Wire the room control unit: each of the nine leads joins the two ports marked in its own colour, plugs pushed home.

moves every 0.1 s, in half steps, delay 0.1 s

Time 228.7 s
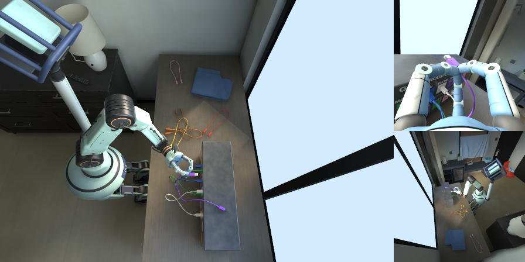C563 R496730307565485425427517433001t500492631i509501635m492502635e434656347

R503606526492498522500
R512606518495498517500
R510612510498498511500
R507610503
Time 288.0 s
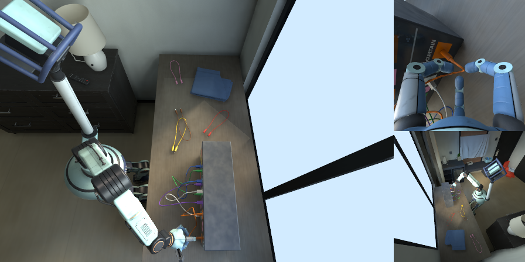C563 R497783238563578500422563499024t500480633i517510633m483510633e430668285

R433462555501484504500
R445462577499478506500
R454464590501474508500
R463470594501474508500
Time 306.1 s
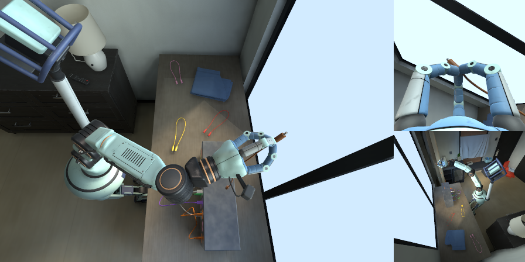C563 R546602296592483536514598513002t500492631i508502634m490503634e420648314

hold
R500500500500502500500
R500500502
hold
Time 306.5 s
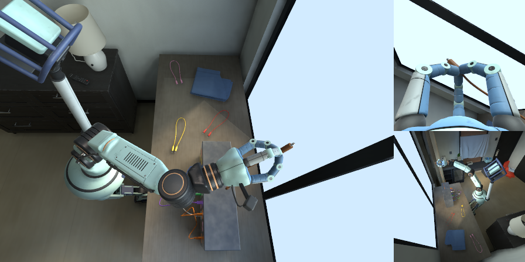C563 R548602292593481531516598513002t500492631i508502634m490503634e422649313

hold
hold
hold
hold
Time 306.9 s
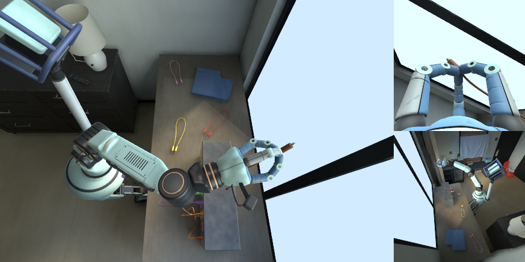C563 R548602292593481531516598513002t500492631i508502634m490503634e422649313

hold
R501530494501506504500
R500562488499512508500
R484580479498514513500
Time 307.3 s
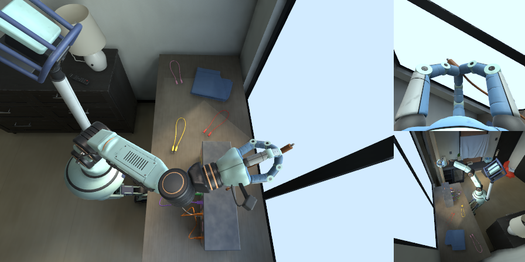C563 R548605291594482529515598513002t500492631i508502634m490503634e420648314

R469586465496516513500i485494489m513495490
R457584453494516513500t500506496i484493488m514494489
R450582448492516514500t500507495i483493486m515493488
R447578447492516514500
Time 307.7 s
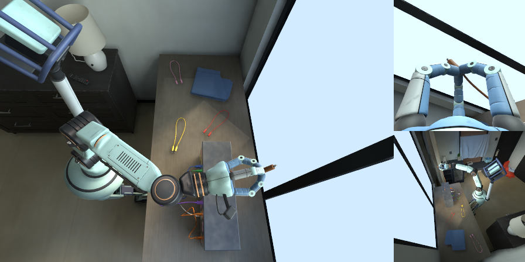C563 R541625282598492517507599508001t500492631i508502635m490503634e409641321

R447578447490516514500
R447576447488516514500
R449576446488516512500
R450580448488516512500
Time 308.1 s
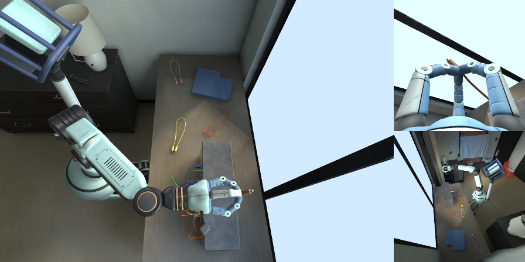C563 R530642270600501506499600500001t500492631i508502635m490503634e403639325

R452582452488514514500
R457586457491512516500
R465594464495508519500
R470600471500504520500
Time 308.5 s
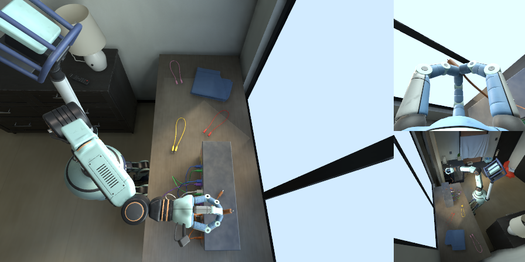C563 R520661260599511495488599494001t500492631i508502635m490503634e401638325

R473602473502504520500
R473602476504504520500t500506496i485494488m514494489
R474602478504502520500t500505497i486494490m512495491
R473602476506502521500i487495490
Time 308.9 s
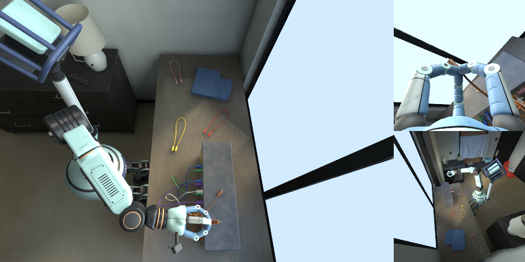C563 R514683254596525493474597496001t500492631i508502635m490503634e403639321

R473600476506502519500
R471600477504502520500i486494490
R471602477504502520500i487495490
R472600479504502520500i486494490
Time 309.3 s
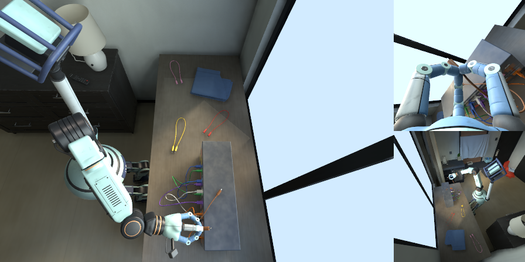C563 R508706248592539493461592499002t500492631i508502635m490503634e407642315

R472602479504504520500i487495490
R474604478504504522500
R474602478504502522500
R476604478504502520500
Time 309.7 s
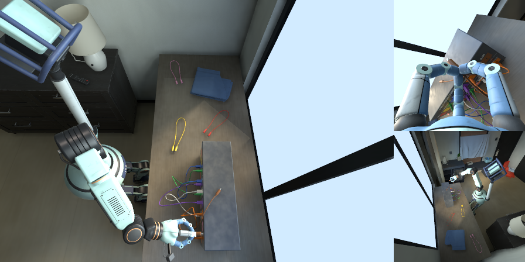C563 R502728244585552492448585503002t500492631i508502635m490503634e412646307

R478602480503502518500
R485598483503502518500
R491588483503502518500
R497574486503502514500i486494490
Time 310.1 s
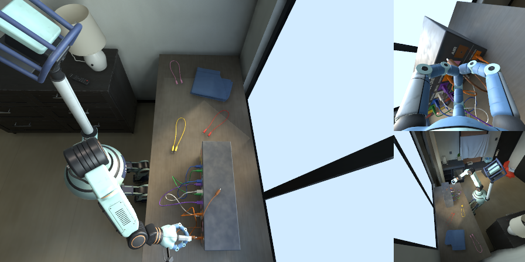C563 R498748240578562493438578506002t500492631i508502635m490503634e417651299

R504562491502502510500i487495490
R515538495501502506500
R522518498
R514506501
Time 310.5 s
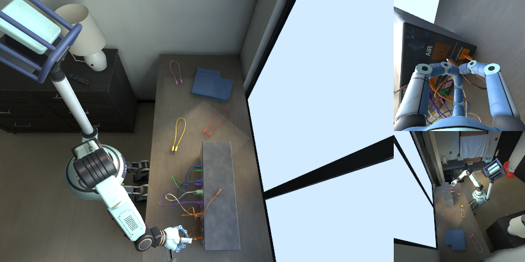C563 R499761237573568493432573508002t500492631i508502635m490503634e423657294

R506500501
hold
hold
hold
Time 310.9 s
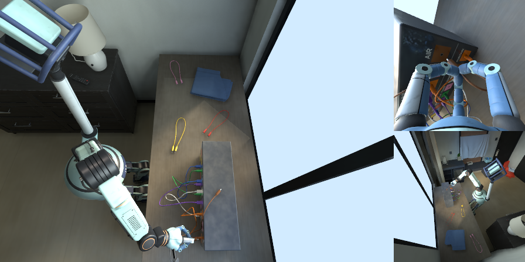C563 R501762237573568493432573508002t500492631i508502635m490503634e424657293

R514496499499498504500
R526492499498496509500
R524494500499496508500
R516498499
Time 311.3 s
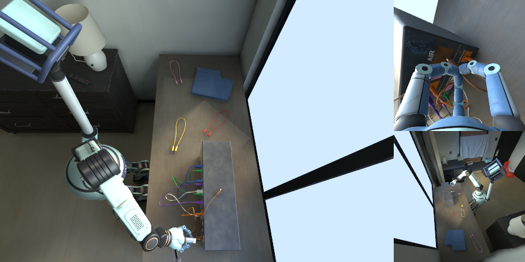C563 R505761237570571493429571506002t500492631i508502635m490503634e425658294

R510500500
R508500501
R510498500
R512498500i486494490
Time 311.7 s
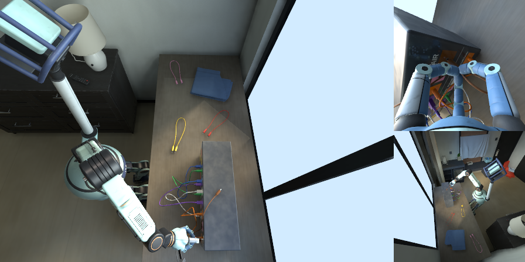C563 R506761237569572494429570506001t500492631i508502635m490503634e426659294

R510500500t500506496i485493488m514494489
R510500500i483492487m515493489
Rt500507495i483492486m515493488
hold
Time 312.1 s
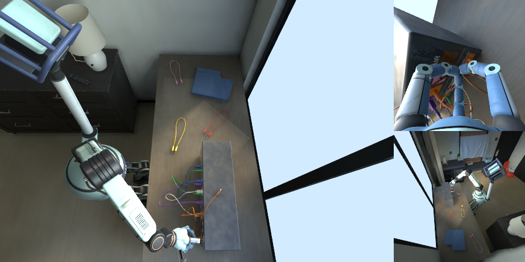C563 R507761237569572494429570506001t500493631i508503635m491504634e426659294

hold
R510500500t500511492i477488479m521489481
R514500499t500515487i473486471m526486473
R516500501t500515487i472485470
R518500501t500515487
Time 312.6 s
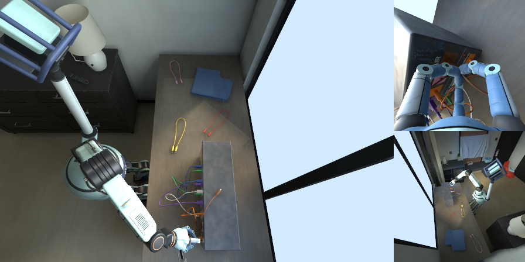C563 R508760237569572494429570506000t500494630i508503635m491504634e427659294

R518502501
R516500499t500514488
R516500499
hold
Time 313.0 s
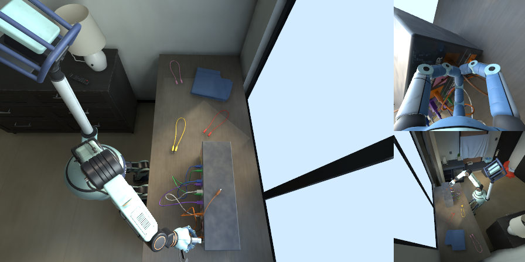C563 R509761237569572494428570506000t500495630i508504635m491505634e427660294

R510500498
R504500499
R502500500t500514488m527485472
R500500500
Ri471485469
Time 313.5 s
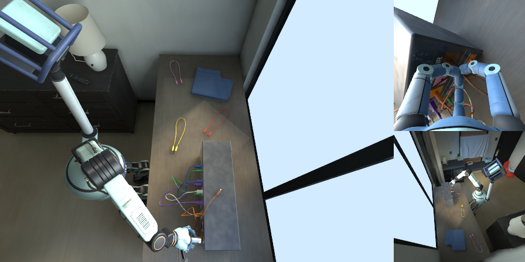C563 R509761238570572494429570506000t500495630i508503635m491504634e427659294

hold
Rt500513489i473486472m525486475
Rt500515488i471485469m527485472
Rt500513489i473486472m525486475
R498500498t500507493i480490480m518490482
R496500499t500496499i495499492m504499493
R496500499t500488502i507506497m493505498
R496500499t500488503i509508498m492507499
R494500499i510509500m491508500
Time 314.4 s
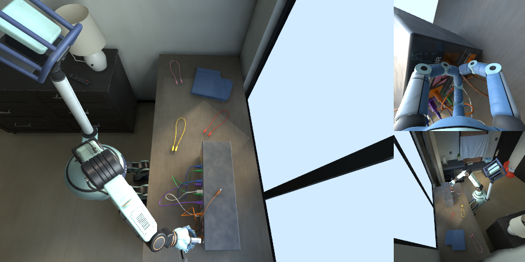C563 R508761237570572494429570506008t500487631i510505631m489505631e426659294

R494498501t500496501i506504501m495504501
R490496500i502501501
R486494501m500499501
R482492499m501499500
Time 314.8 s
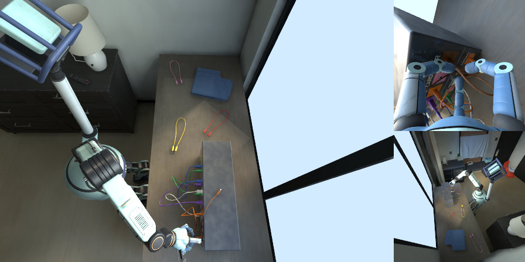C563 R507760237570572494429570506024t500481633i517511632m482511632e426658294

R477486498
R468470494
R463450487500498500500
R477428474500492500500
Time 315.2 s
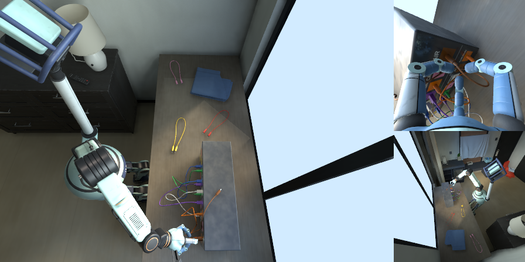C563 R502757237570571494429570506023t500481633i517510633m483510633e422655296

R498416466498484500500
R521420480496474501500
R535434504496466503500
R542446529497464505500
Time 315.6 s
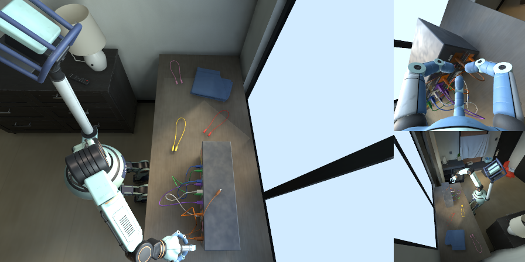C563 R501738232569572503428569493023t500481633i517510633m483510633e418653295

R546456548499464504500
R547468567499462506500
R547478577497460507500
R548486585497462507500
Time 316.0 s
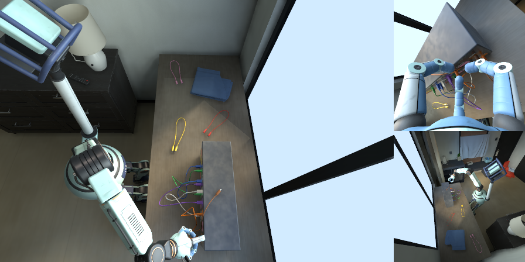C563 R510730244562576520430565472023t500481633i517510633m483510633e422655297

R547490589499464506500
R548492593499462506500
R545496591499462508500
R543500590499464508500
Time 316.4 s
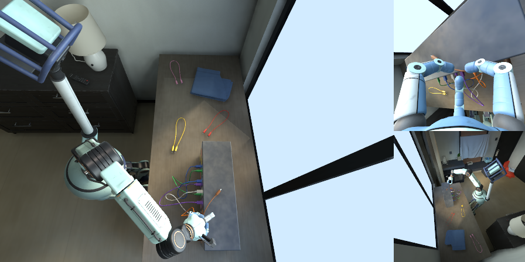C563 R519728262552579533436562454023t500481633i517510633m483510633e427656300

R540502582499468506500
R532512565499476504500
R523526547498484502500
R513530528500492500500
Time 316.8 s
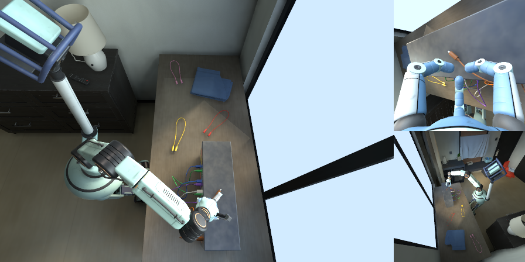C563 R527729279539582542445557439023t500481633i517510633m483510633e434661303

R506528511
R503516504
hold
R500500500
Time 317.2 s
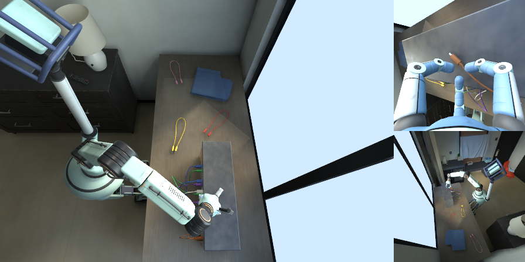C563 R529735283537582544447557437023t500481633i517510633m483510633e436663303

hold
hold
R506512509500504500500
R512524520500506500500
R514528520
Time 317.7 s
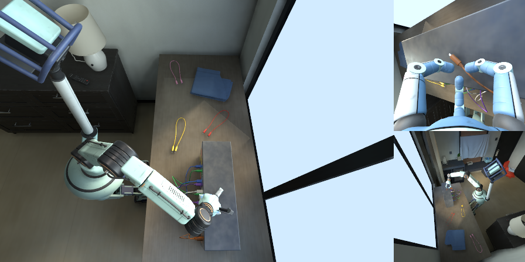C563 R529736284538582543446557438023t500481633i517510633m483510633e436663304

R510524512
R505516505
R500510502
hold
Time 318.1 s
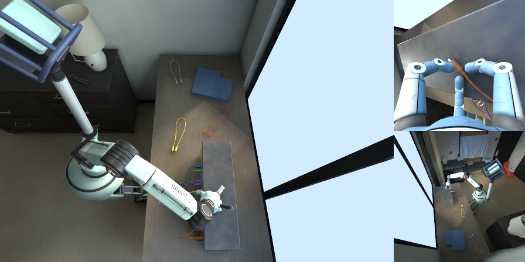C563 R532740287538582543445557439023t500481633i517510633m483510633e438664305

R502508502
Rt500505500i495498500m504499501
hold
Rt500505500
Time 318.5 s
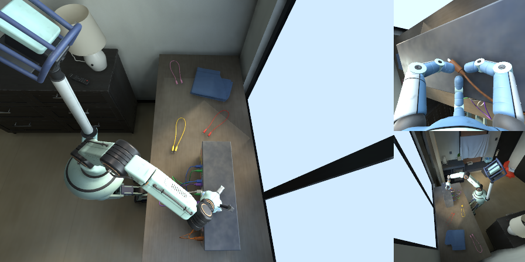C563 R531741287538582542445557439018t500484633i515508633m484508633e438664305

Rt500504500i495498500m505498500
Rt500499500i495498500m505498500
R502506500t500499500i495498500m505498500
Ri499500499m505498499
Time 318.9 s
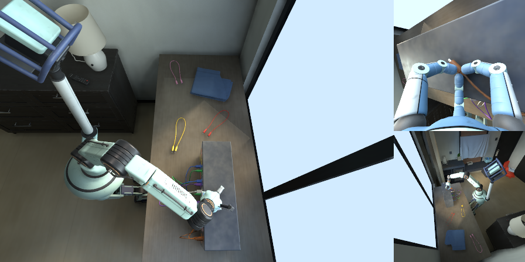C563 R532741287538582543445557439011t500486632i511506633m488506633e438664305

Rm506498499
Rt500501499i497499498m503499498
Rt500503498i494497497m505498496
hold
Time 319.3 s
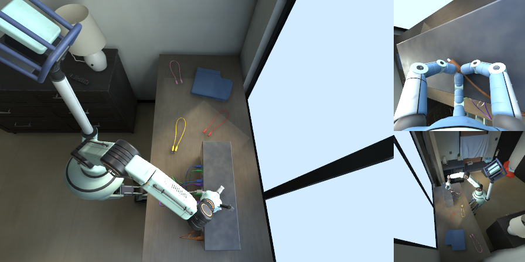C563 R532741287538582543446557439009t500485632i511505632m490505633e438664305

R500498500
R500492500
R500486500i495498497m505498497
R500482500t500501500i494498496m506498496
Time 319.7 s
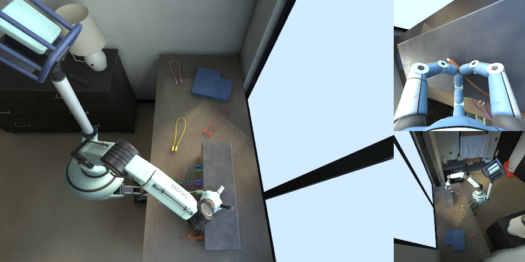C563 R532740287538582543445557439006t500487630i510504632m490504632e438664305

R500480500t500502500i493498496
R500478500i492498495m507497495
R502480500t500503499i491497494m508497494
R502486500m509496494
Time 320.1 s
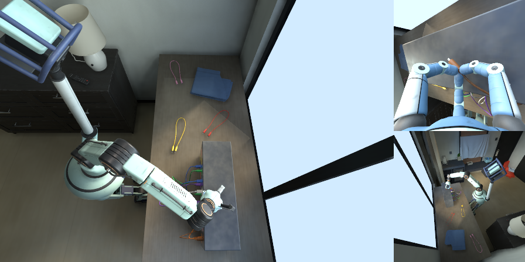C563 R532735287538582543445557439005t500489630i509504632m490504632e437663305

R500494500i490496493m510496493
Rt500502499i489496492m511496492
Rt500505498i488495492m512495492
hold
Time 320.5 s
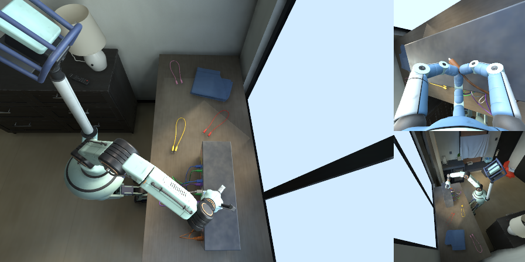C563 R532734287538582543445557439003t500490629i509503632m491503632e437662305

hold
R481492483502510498500t500504499i487495491m513495491
R459486465505522493500t500504498i486494490m514494490
R442488452504528491500
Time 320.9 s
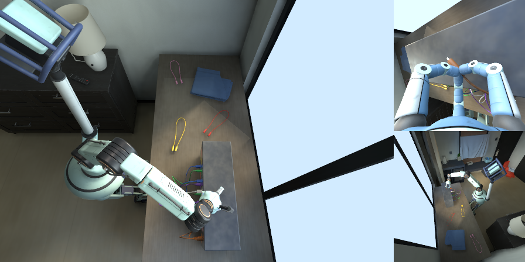C563 R528733283544580541442560444002t500492629i509503633m491503633e433659305

R433494447504530491500t500505498i485494489
R433500447504532491500
R431506448504534491500
R432512450504534491500
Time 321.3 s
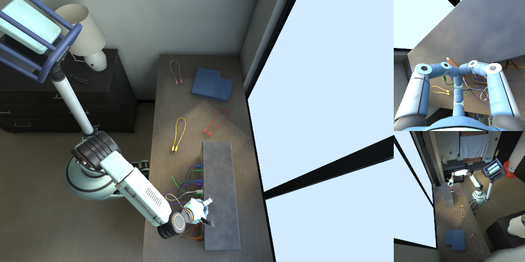C563 R516732273557576533436566459001t500492630i509503633m491503633e424652307

R434518451505536493500t500505497m515494488
R443528454503536493500
R453540456503536493500
R468552457503536495500
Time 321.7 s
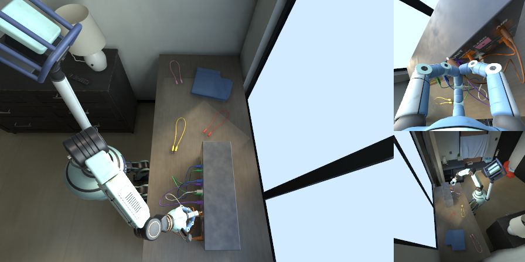C563 R503737262568570519433571479001t500493629i509503633m491503633e416647308

R480564459501536496500
R493578465500532498500
R503592471500526498500
R507600484502516498500
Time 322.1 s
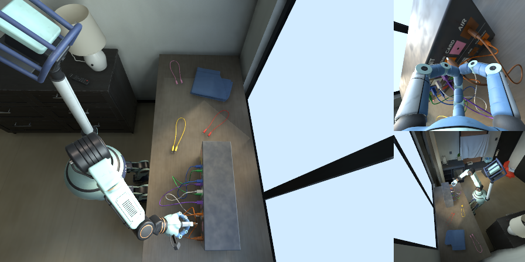C563 R500752253573568502432573497001t500493629i509503633m491503633e417649304

R505602495500508500500
R502598500
R502590502
R504574499
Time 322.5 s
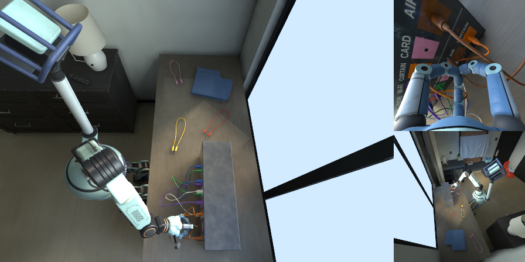C563 R501773251574568498432574501001t500493629i509503633m491503633e427659295

R504558499
R504542501
R506530501
R504516501
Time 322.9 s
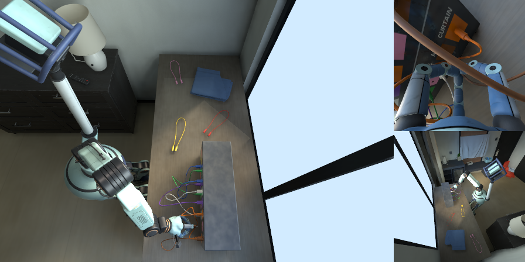C563 R502785251574568498432574501001t500493629i509503633m491503633e433667289

hold
hold
hold
hold
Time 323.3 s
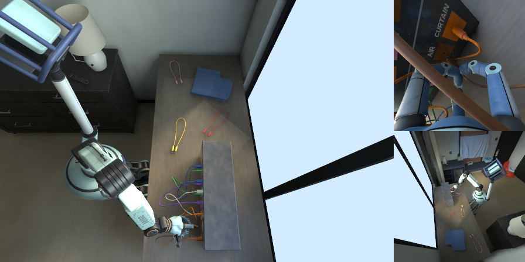C563 R502786251574567498433574501001t500493629i509503633m491503633e434669289

hold
hold
hold
hold
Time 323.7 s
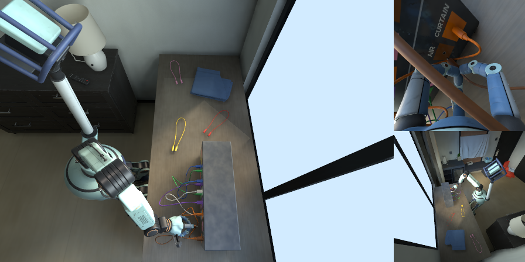C563 R502786251574567498433574501001t500493629i509503633m491503633e434669289

hold
hold
hold
hold
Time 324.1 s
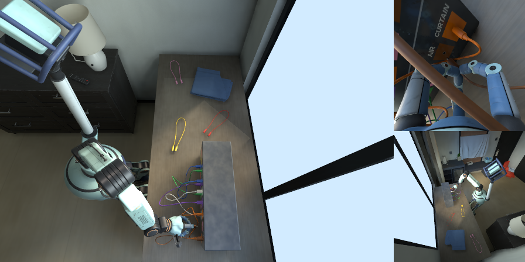C563 R502786251574567498433574501001t500493629i509503633m491503633e434669289

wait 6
R494484487503498514500
R489468474502498524500
R500472476499498518500
R515490491
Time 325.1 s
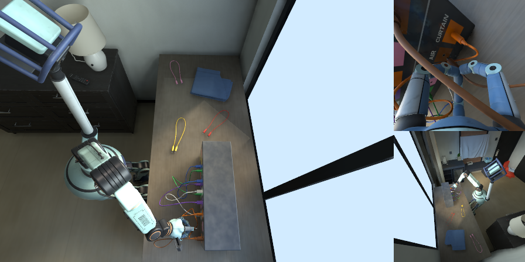C563 R501782248566575499425566501001t500493629i509503633m491503633e432666290

R524498500
R525500502
R515506505
R506512509
